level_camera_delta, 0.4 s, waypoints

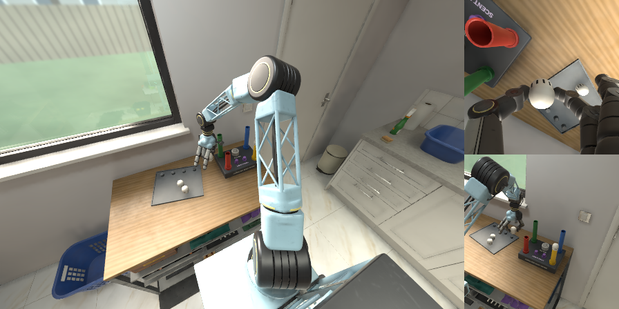R -148 712 725, -4 100 -5, -44 -6 -90, 36, tips 0 -31 175, 30 99 174, 0 29 177, -30 108 170. Base. Camera 938, 0 69 72, 100 0 0

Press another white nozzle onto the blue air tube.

R570467568500506500485t500533486i500495502m500450473r500500500 B500500500
